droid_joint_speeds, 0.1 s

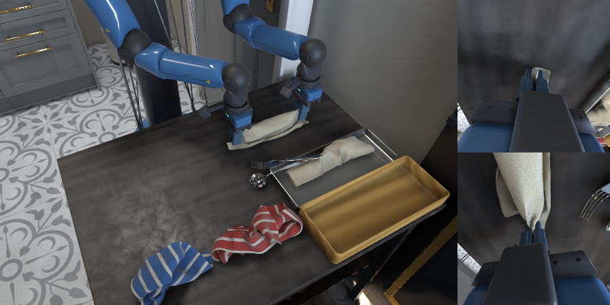R joints -34 21 77 0 -98 -56, 479 55 21, 0 0 -100, 100 0 0, 7. L joints 11 8 95 0 -103 79, 480 290 21, 0 0 -100, 100 0 0, 11. Torso joints 650. Base. Camera 1106 -290 790, -58 30 -76, 46 89 -1

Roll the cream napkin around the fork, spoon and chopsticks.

[0.00, -0.02, -0.01, 0.00, 0.03, 0.00, 0.94, 0.00, -0.01, -0.01, 0.00, 0.03, 0.00, 0.90, 0.000, 0.000, 0.000, 0.00]
